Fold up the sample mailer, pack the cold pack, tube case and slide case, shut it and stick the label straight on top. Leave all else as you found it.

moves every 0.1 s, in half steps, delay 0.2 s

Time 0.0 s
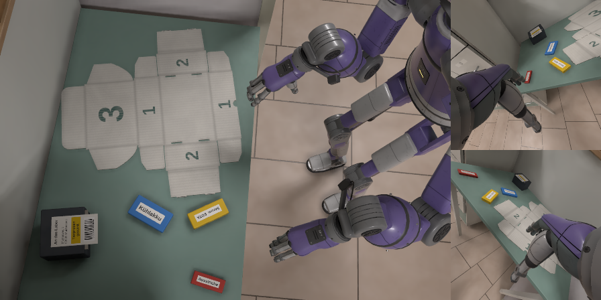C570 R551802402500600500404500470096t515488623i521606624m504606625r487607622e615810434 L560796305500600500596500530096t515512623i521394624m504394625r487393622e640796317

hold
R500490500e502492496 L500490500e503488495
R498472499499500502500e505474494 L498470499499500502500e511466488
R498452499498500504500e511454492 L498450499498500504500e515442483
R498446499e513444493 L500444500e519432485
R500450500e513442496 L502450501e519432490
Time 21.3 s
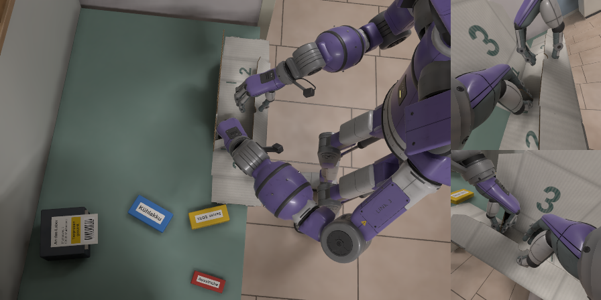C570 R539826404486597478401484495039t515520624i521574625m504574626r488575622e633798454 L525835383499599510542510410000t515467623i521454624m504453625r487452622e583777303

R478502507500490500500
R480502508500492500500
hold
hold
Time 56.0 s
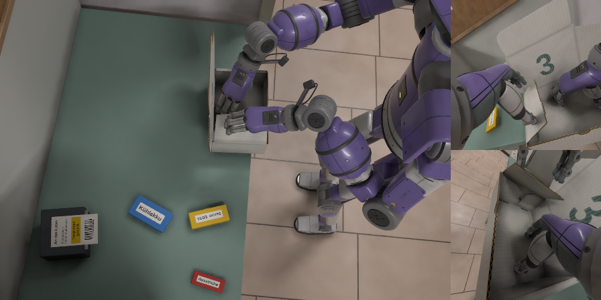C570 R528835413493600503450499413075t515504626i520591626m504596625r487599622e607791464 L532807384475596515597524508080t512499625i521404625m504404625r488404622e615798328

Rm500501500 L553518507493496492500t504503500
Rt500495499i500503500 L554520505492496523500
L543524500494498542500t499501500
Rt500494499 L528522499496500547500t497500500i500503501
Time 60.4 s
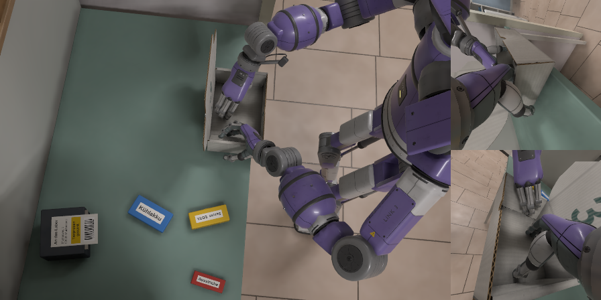C570 R527836413493600503450499413090t513494624i520599625m503599625r487599622e607791464 L521830374428569496493487401058t515478624i521403625m504407625r487427622e587769291

L497502501505500494500t500501500i501504501m500502500r501488500
L497502496t500500499i501506501m500503500
L498504495t500499499i500508501m500505500r500493500
L496502495502500501500r500501500
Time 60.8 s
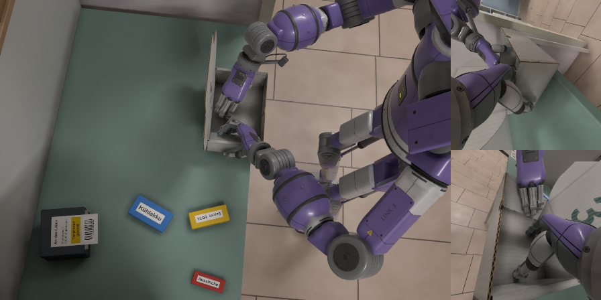C570 R527836413493600503450499413091t513493624i520599625m503599625r487599622e607791464 L521830375433574501492494401050t515470624i520403625m504407625r487420622e585767291

L497502494503500499500r500501500
hold
L497502496r500501500
L498502495502500501500r500501500
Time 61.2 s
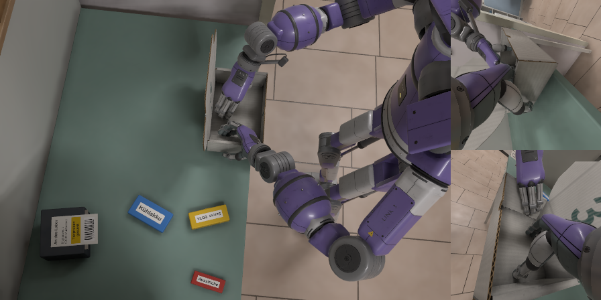C570 R527836413493600503450499413091t513493624i520599625m503599625r487599622e607791464 L521831374433574502492495400045t515470623i521407626m504412625r488414622e585767291

L497502494
hold
L496502498501500498500
hold
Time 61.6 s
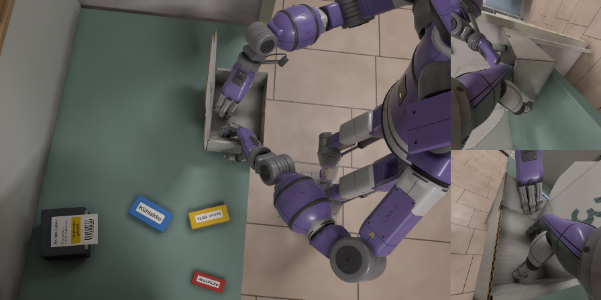C570 R527836413493600503450499413091t513493624i520599625m503599625r487599622e607791464 L521831373433574502492496400045t515470623i521407626m504412625r488414622e586767290

hold
hold
hold
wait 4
L497502496
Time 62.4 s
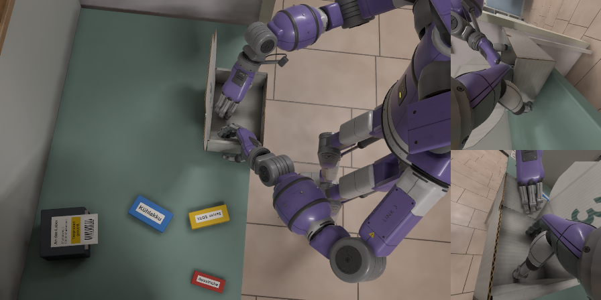C570 R527836413493600503450499413091t513493624i520599625m503599625r487599622e607791464 L521831373433574503492497400045t515470623i521407626m504412625r488414622e585766290

hold
L497500496
L497500496t500498500i500505500m500501500
L497502496t500497499i500506500r500501500
L497502496t500496499i500506500m500502500
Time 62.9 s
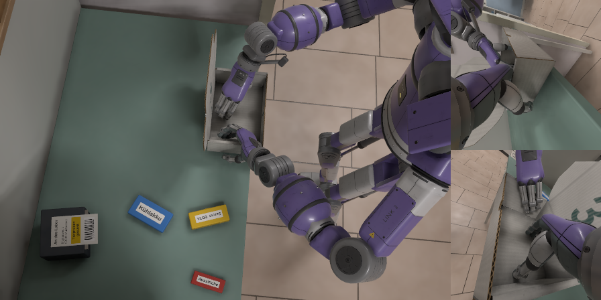C570 R527836413493600503450499413091t513493624i520599625m503599625r487599622e607791464 L521831373433574503492497400045t515470623i521407626m504412625r488414622e585766289

Lt501495499i500507501m500502500r500501500
L499500497t501495499i500507501m500503500r500502500
L499502497t501495499i500508501m500503500
L498502495t500495499i500508500m500503500r500502500
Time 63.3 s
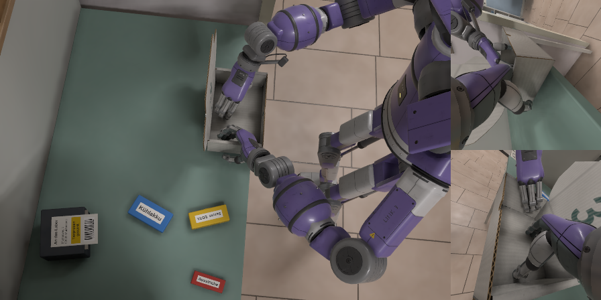C570 R527836413493600503450499413091t513493624i520599625m503599625r487599622e607791464 L520831372433574503492497400039t516466622i521409626m504413625r488415622e585766289

Lt500495499i500508500m500503500r500502500
Lt500495498i500509499m500504499r500502499
L497502496t500495498i500510499r500503499
Lt500495498i500511499m500505499r500502500
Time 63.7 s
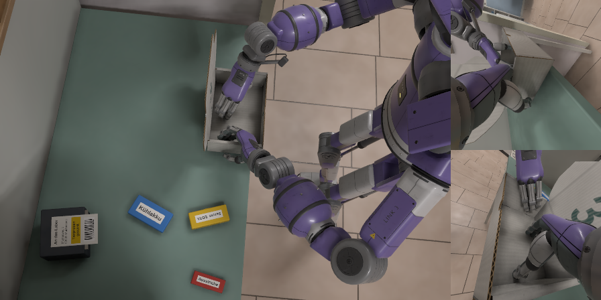C570 R527836413493600503450499413091t513494624i520599625m503599625r487599622e607791464 L521831372433574503492497400031t516460621i521412626m504415625r488417622e586765289

Lt500495499i500512500r500502500
L498500495t501495499i500513500m500506500
Lt501495498i499514499m500506499r500502500
Lt501495498i499515499m500507499r500503500
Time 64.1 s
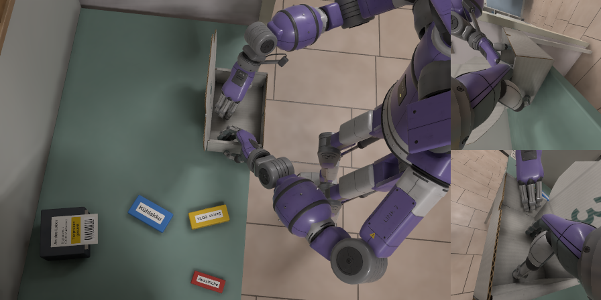C570 R527836413493600503450499413091t513494624i520599625m503599625r487599622e607791464 L520831372433574503492497400024t516454619i521413625m504416625r488420621e586765289

Lt500494497i499515499m500507499r500503500
L498502499t501492497i500515499
L497502505t501491496i500516498m500507499
Lt501489495
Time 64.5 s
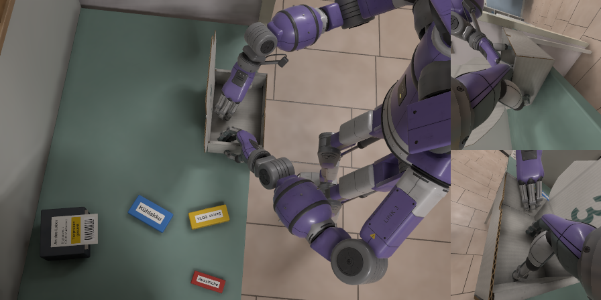C570 R527836412493600503450499413094t513492623i521601625m504601624r487599622e607791464 L521831372433574503492497400020t517452619i521415626m504419625r488423621e586765289

L498502504t501487493i500516498m500507499r500502500
Lt501485492i499516498r500503500
Lt501488494i499514498m500505499r500501500
Lr500499500
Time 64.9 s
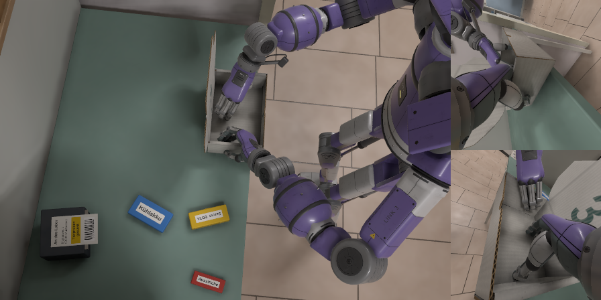C570 R527836412492600503450499413094t513492623i521601625m504601624r487599622e607791464 L521831372433574503492497400019t517453619i521417625m504421625r488424621e586766289

Lr500498500
Lt501487494i500513499r500499500
Lr500501500
L496500503t501486493m500505499r500503500
L496498503503498499500t502482491i500516498m500506499
L497496501507498499500t502479489i500518498m500507499r500499500
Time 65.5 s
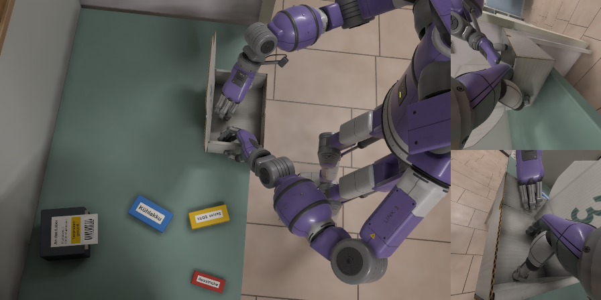C570 R527836412492600503450499413094t513492623i521601625m504601624r487599622e607791464 L521831372433574503492497400019t516453620i521418625m504421625r488424621e586766289

L496494498512498499500t503477487i500519497m500508498r500497500
L496492495513498500500r500498500
L497488496512500499500t502478487i499519496m500509498r500505499
L497488496510500498500t502478487m500509498r500505499
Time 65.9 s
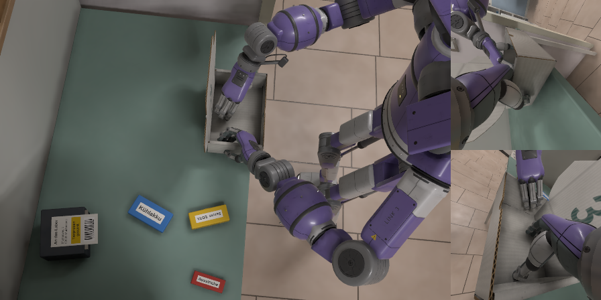C570 R527836412493600503450499413094t513492623i521601625m504601624r487599622e607791464 L521831372434574506493502400014t517451619i522421626m504423625r488424621e587765288

L498488495510498498500
L498492495509498500500t501479488m500508499r500504500
Lr500505499
L498498499497500501500t501479487i499511498m500508498
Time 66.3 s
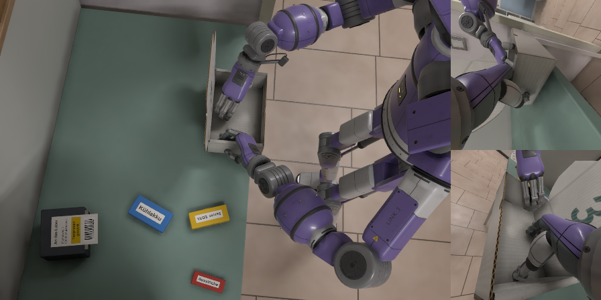C570 R527836412492600501451497413094t513492623i521601625m504601624r487599622e607791465 L520830371434574511494509401004t518447618i522429624m504427624r488425621e587764286

L498504499488500501500i499512498m500509498r500506499
L499506502481502501500t500479486m500510497
L499510502478502502500i499513497
L501514503479500509500
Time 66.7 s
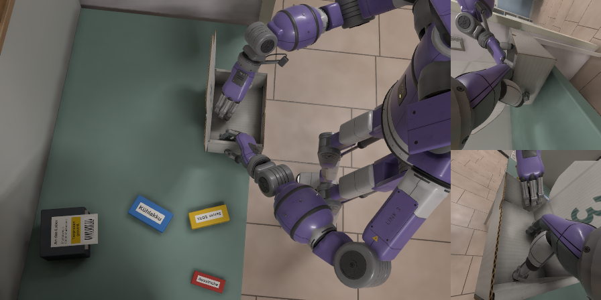C570 R527836412492600502450498413094t513492623i521601625m504601624r487599622e607791464 L520830371433574508493504400004t518446619i521428625m504427625r488426621e587764287

L504522505481500519500
L504530502486498518500
L502536501t503479488i500517496m500509498r500504499
L503538499
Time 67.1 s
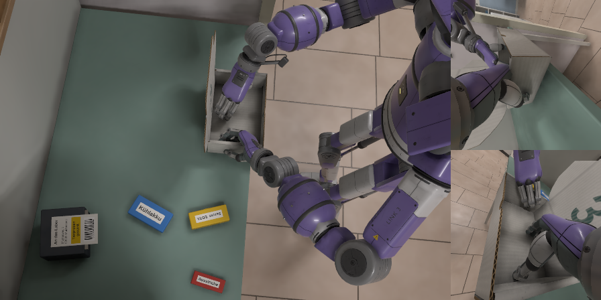C570 R527836412492600503450499413094t512492623i520601625m504601624r487599622e607791464 L520831371426568499492491401004t517447619i521428625m504429624r488429621e588768289

L501536498
hold
Lt504477486r500503500
Lt503479488i500514497m501506498
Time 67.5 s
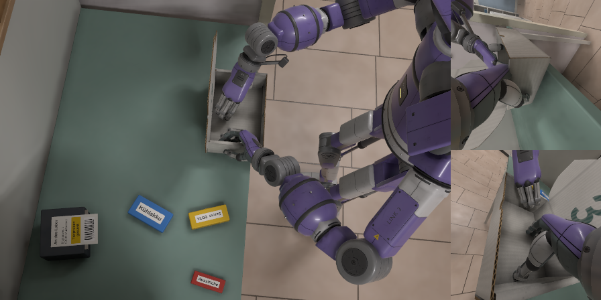C570 R528836412492600503450499413094t512492623i520601625m503601624r487599622e607791464 L521831371427568499493491401004t516449620i521430625m503430625r487431621e589769290

R505526507 L501522498497500505500t501490495i500506499m500503499r500501500
R505524507 L501506498503498506500t501500500i500499500m500499500r500499500
L503484506512492495500t500501500i500499500m500499500r500498500
L510458516516486474500t500501500i500498500m500498500r500498500
L513444518514482456500t499500499i500498500m500498500r500497500
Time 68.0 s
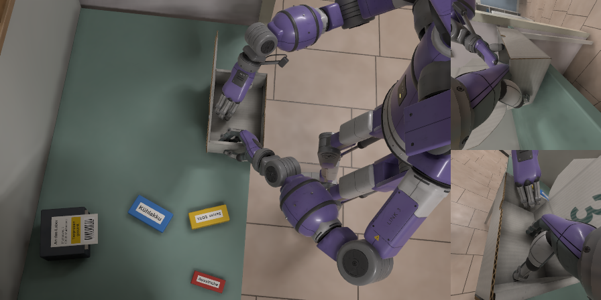C570 R527836412493600503450499413094t512492623i520601625m504601624r487599622e607791464 L521831371427568500494493400007t516451621i521429625m503429625r487430621e590770289

L517452511509480444500t499500498i500496500m500496500r500496500
L518460505505480439500t499513500i500493500m500494500r500493500
L517462502503480438500t500520500i500495500m500496500r500496500
L511470488507470443500t501524501i500498501m501499501r500499500
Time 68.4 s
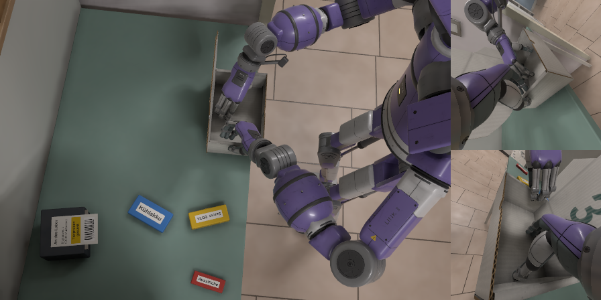C570 R527836412492600503450499413094t513492623i521601625m504601624r487599622e607791464 L524821373452588498508502400018t515459623i521426625m503426625r487426621e585763288

L501480469511456456500t500513501i500502500m501502500r500502500
L492488455513448466500t500503501i500504500m500504500r500503500
L487490451514444469500i500504500m500504500r500503500
L487492451513444471500i500504500
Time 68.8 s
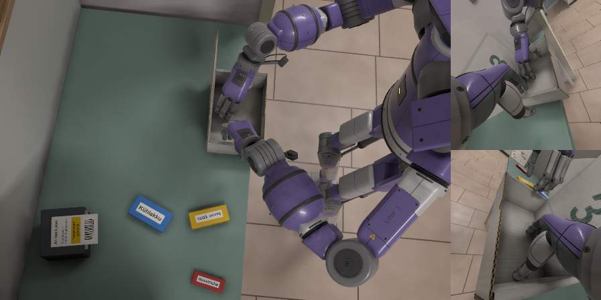C570 R527836412493600503450499413094t513492623i521601625m504601624r487599622e607791464 L527815369487599498533502406042t515481624i521423625m504424625r487424621e580758287

L487492451512444472500i500502500
L485492451512444472500
L484492453514442473500
L470494466518442478500e511490488
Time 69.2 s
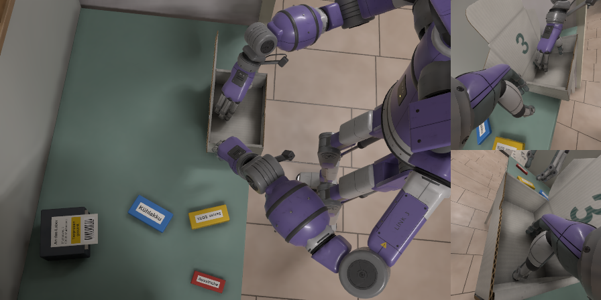C570 R527836412493600503450499413094t513492623i521601625m504601624r487599622e607791464 L525812359507600507568500427036t515479624i521427625m504428625r487427621e585755282

L453500482523442482500
L441504496523442487500
L439504500524442488500
L449500528520452492500
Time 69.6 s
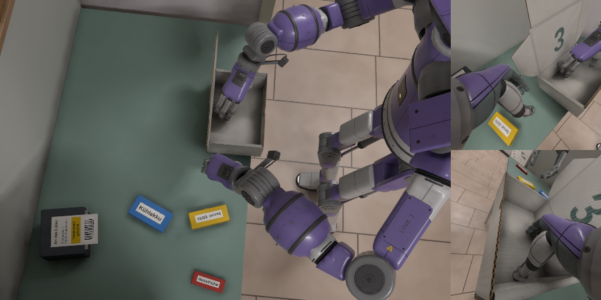C570 R527836412493600503450499413094t513492623i520601625m504601624r487599622e607791464 L518811354515595527592496461036t515479624i521427625m504428625r487427621e587754280

L469500565514466494500
L494500564506480497500
L519500533503492499500
L536500510500498504500
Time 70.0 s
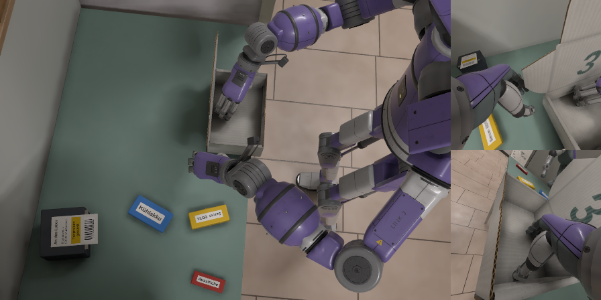C570 R527836412493600503450499413094t513492623i520601625m504601624r487599622e607791464 L510811363510590543599493491036t515479624i521427625m504428625r487427621e584761286

L543504504500500509500
L547506518499502520500
L553508537496502534500i501503500
L550504555489500542500i501505500
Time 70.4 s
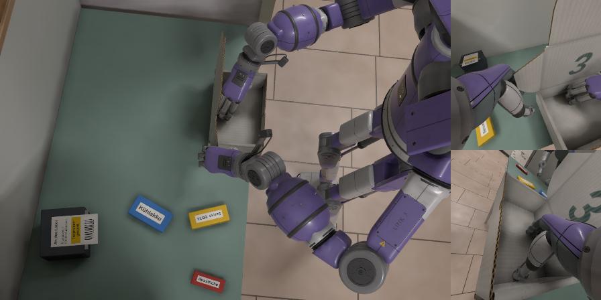C570 R527836412493600503450499413094t513492623i521601625m504601624r487599622e607791464 L517811365505590543600498493038t515479624i520424625m504428625r487427621e588763286

L536498566487498543500i501506500
L510494573483496545500e519572564
L486494570483494545500e508566576
L465500563479490541500i502501500
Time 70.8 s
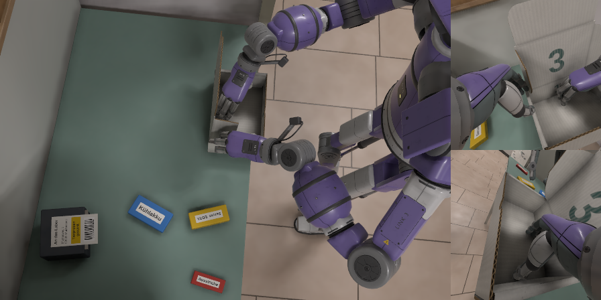C570 R527836412493600503450499413094t513492623i520601625m504601624r487599622e607791464 L524811375477591535596527494036t515479624i520428626m504428625r487427621e597774290

L451506551473486535500
L457506534476488524500i501498500
L480504517487496511500i500497500m500498500
hold
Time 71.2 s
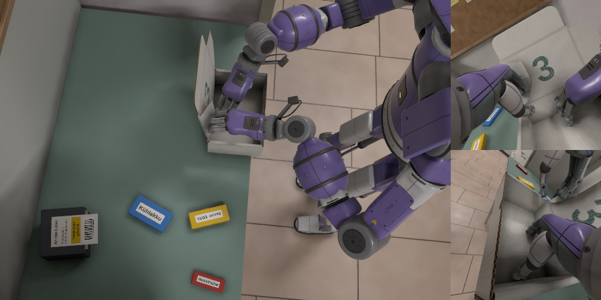C570 R527836412492600503450499413094t513492623i520601625m504601624r487599622e607791464 L516811385451585517586551495034t515479624i522431625m504430625r487427621e597786307

Li499498500m500496501
Lm500496501
Lm501495501
hold
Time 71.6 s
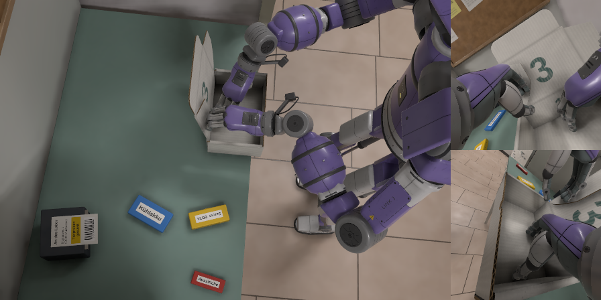C570 R527836412492600503450499413094t513492623i520601625m504601624r487599622e607791464 L515811386448584514584553494035t515479624i521429625m504430625r487427621e596788311

hold
Lm500495501
hold
hold
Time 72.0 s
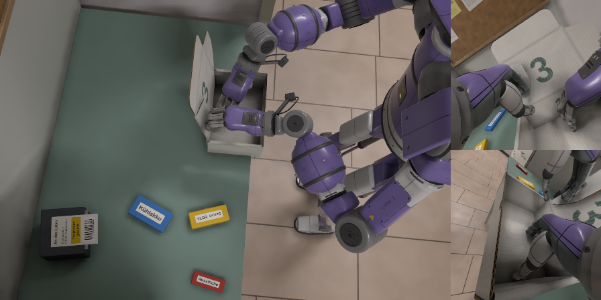C570 R527836412492600503450499413094t513492623i520601625m504601624r487599622e607791464 L515811386448584514584553494036t515479624i521428625m504428625r487427621e596788311

hold
R506522505
R508520506
R507518504 L499502497502502496500
R505518491 L514498473511508488500
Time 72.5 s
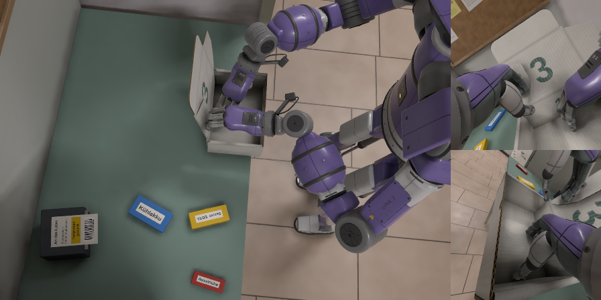C570 R527836412493600503450499413094t513492623i520601625m504601624r487599622e607791464 L515811386448584514584553494036t515479624i521428625m504428625r487427621e596788311

R503518477 L531496444521512477500
R502518465 L536498422524512467500e516434391
R502518461 L527504413519510463500m500501500e506418393
R502518461 L513506405517508459500m500503499
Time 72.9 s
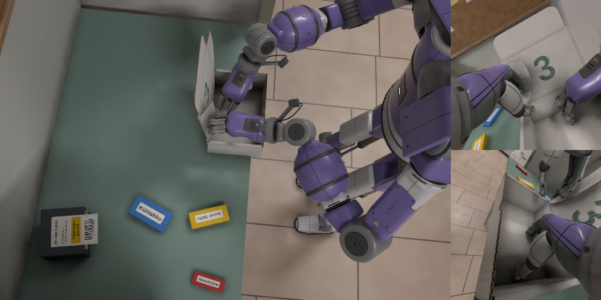C570 R527836411492600502450498413092t513492623i520598626m504599625r487599622e607791463 L519810381456587523588547494037t515479624i521428625m504425626r487427621e598784302

R502518465 L501506411516506461500
R503518477 L495502441510504476500
L496502478
L499502497499500497500
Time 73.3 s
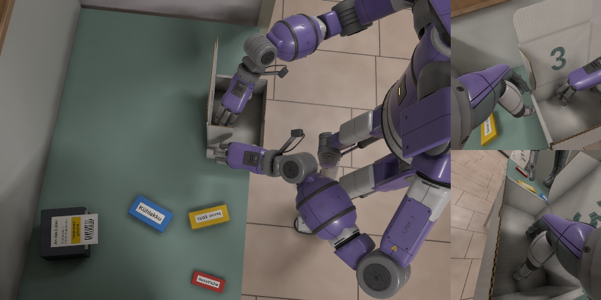C570 R527836403492600502450498413091t513492623i520598626m504597625r487599622e605792458 L524811364482591537597523493037t515479624i521428625m504426625r487427621e599766282

hold
hold
hold
hold
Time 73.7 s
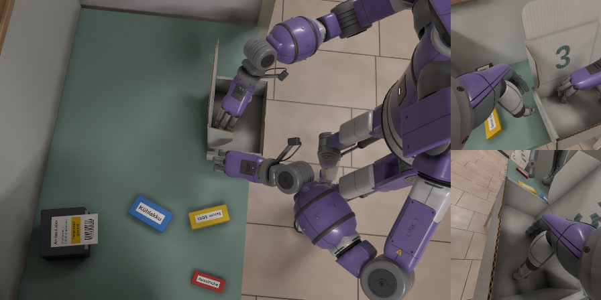C570 R527836402493600502450498413092t513492623i520599625m504598625r487599622e604792458 L524811361485591539598519493036t515479624i521428625m504427625r487427621e599763280

hold
hold
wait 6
R511472513502512496500t502510502i500492500m500495501r500490500 L545494508479502496500t500504500i500496500m500496500r500496500
R519430524501526494500t502522502i500485501m500492501 L587488518457506491500t500510500i500490500m500491500r500490500
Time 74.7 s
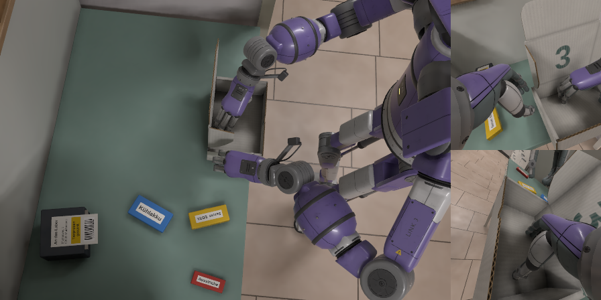C570 R527836402493600502450498413092t513492623i520599625m504599624r487599622e604792458 L524811361485591538598519493036t515479624i521428625m504427625r487427621e599763280

R521402538498542495500t502533500i500479500m500488500 L587486536452516493500t500515500i500485500m500486500r500486500
R524412553497550494500t502539495i500478499m500488499e531504509 L559496556456528493500t500517500i500483500m500483500r500483500
R518440557495544493500t500491499i501503499m500498500r500497500 L527504557469530495500t500515500i500486500m500486500r500486500
R507474535t499484500i500505499m500497500r500491500 L507504535486518497500
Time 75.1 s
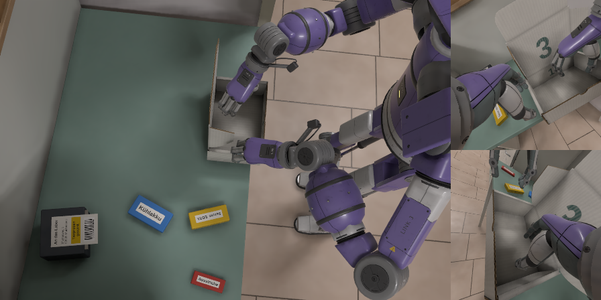C570 R531822408497600503432500426051t515519625i521581626m504589625r487589622e608793460 L538810365491599514598511481060t515490624i521416625m504416625r487415621e597766282

R502498510499506497500t499486501i500502500m500493501r500488500 L500504509
Rt500502499i500495500m500488500r500488500
R501500498t500505500i500495500m500489500r500495500
Rt500505500i500495500m500495500r500496500
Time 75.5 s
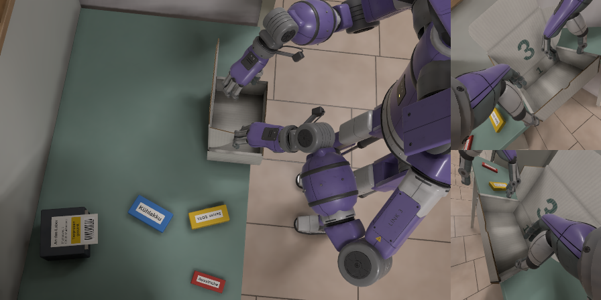C570 R532816414499600501422500437053t515513625i521580625m504581625r487579622e612793462 L540810371494600505595507469083t515502624i521405625m504405625r487404621e591770289

Rt500504500i500495500m500497500 L500500500
R502496513498506499500t500504500 L500502509496506498500
R506480541496520495500t501511498i500494499m500496499 L499504533490518497500
R506474575493534492500t499500500i500499500m500499500 L489512555485532494500
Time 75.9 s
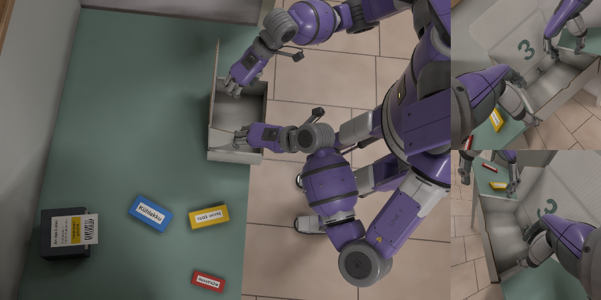C570 R532816414500600501422500438040t515519624i521573625m504573625r487574622e612793462 L540810371494600505595507469083t515503624i521405625m504405625r487404621e591770289

R499482606491546491500t500499500i500501500m500501500 L468520562484544496500
R489494616490552488500 L450534553488550498500
R474498602488554489500m500501500 L442552538494546499500
R455498578482554491500 L448572522498536499500
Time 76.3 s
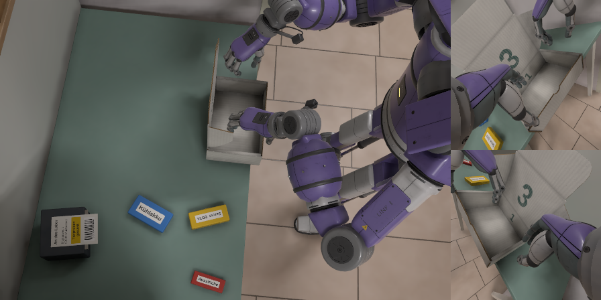C570 R533812431504600494408502461036t515522624i521572625m504572625r487574622e616793466 L536813382497600495584500446083t515503624i521405625m504405625r487404621e582771297

R433500546477552492500 L470596509500518500500
R425500510471546496500 L490600502
R440500464461534498500 L503578499
R468500440459520501500 L503542499
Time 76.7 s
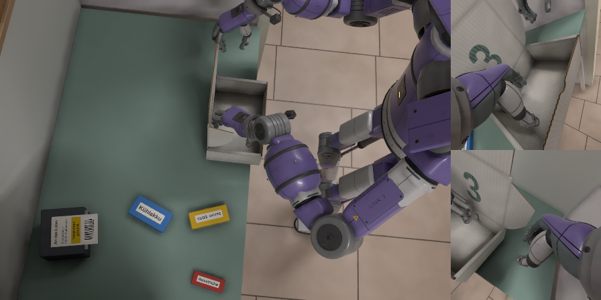C570 R522811444506597477400506498037t515521624i521573625m504573625r487574622e613792466 L527830386497600493571498429083t515503624i521405625m504404625r487404621e577772303

R505500455476508503500 L504520497500500500500
R529502479e533516481 Li501498500e496498500
R538502488499500506500 Li501497500
R541504481504500513500e562516494
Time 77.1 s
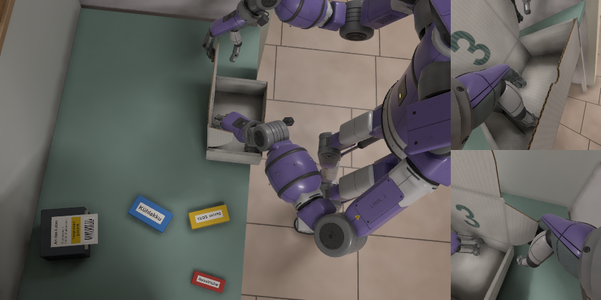C570 R518811435502590456401507509037t515521624i521573625m504573625r487574622e609794457 L527836386495600496571501429082t515503624i520406625m504404625r487404621e580776305

R546506463510500528500e587514502 Li502496500
R543504443515500537500i501496500e598514486
R529500432519500541500i501494500e585510472 Lt500499500
R505494430523502542500e557506473 Li502495499
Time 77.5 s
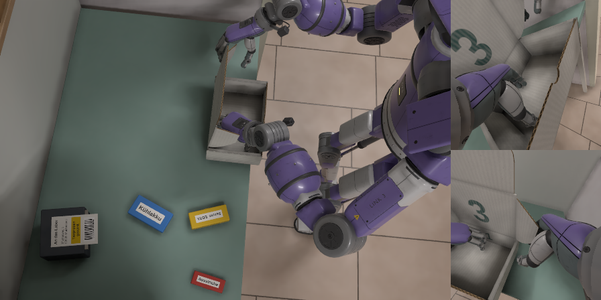C570 R527812430489591460401492510039t515521624i520576625m504573625r487574622e622797456 L527836386494600496571501429083t515503624i520406626m504404625r487404621e580775304

R481494432526504541500i502495499e527504474 Li503495499
R463496440527506539500e504504466 Lt500499501
R446502452532512535500e483506455 Li503495499
R447506468529512526500i501502501e472506458
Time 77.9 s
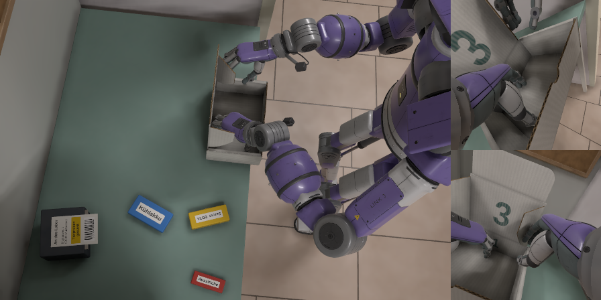C570 R526811418461589477408462509035t515521624i521569625m504573625r487574622e635799450 L527836386494600496571501429082t515502624i520405625m504404625r487404621e580775304

R466504482518506514500i500503501e481504476 Li501498500m500499501
hold
Ri499502500m500503501
Rm500504501 Lt500501500i499501500
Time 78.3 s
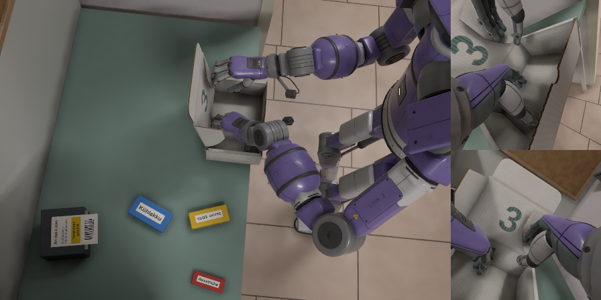C570 R517811413447584494416447508035t515521624i522571625m504570625r487574622e632800442 L527836386495600495571500429085t515503625i523401625m504405625r487404621e579775305

Lt500496501i498505501m500501501
Rm501505501 Lt500490501i498508501m500502501
Lt501485502i499511502m501504501
Rm501505501 Lt501484501
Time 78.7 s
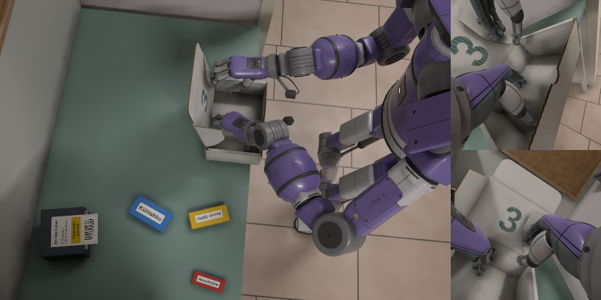C570 R517811413446584494416447508036t515521624i521572625m504570625r487574622e632800442 L527836386495600495571500429084t515503625i522402625m503405625r487404621e579775305

Rm500505501 Lt501486501
hold
Lt501493500i500506500m500501500
Lt501498500i500504500m500499500
L498502499500500500500t501499500i500503500m500498500
